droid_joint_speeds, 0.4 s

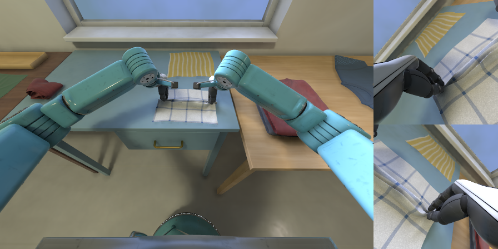R joints 76 24 -60 101 33 -94 61, 608 -104 824, -2 0 -100, 100 -6 -2, 0, tips 15 37 125, 21 53 126, 4 48 126. L joints 80 26 -64 98 38 -87 57, 620 96 825, -2 0 -100, -100 6 2, 0, tips 16 -43 124, 24 -51 125, 4 -50 125. Torso joints 168. Base. Head 0 54. Camera 205 0 1209, 58 0 -81, 0 -100 0

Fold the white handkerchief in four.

[0.11, -0.03, 0.08, 0.02, 0.09, -0.14, -0.04, 1.00, 0.004, 0.043, -0.019, -0.004, -0.030, -0.014, 0.002, -0.014, -0.007, 0.10, -0.02, 0.07, 0.02, 0.09, -0.13, -0.03, 1.00, 0.000, 0.000, 0.000, 0.000, 0.000, 0.000, 0.000, 0.000, 0.000, 0.000, 0.000, 0.000, 0.000, 0.00, 0.00]
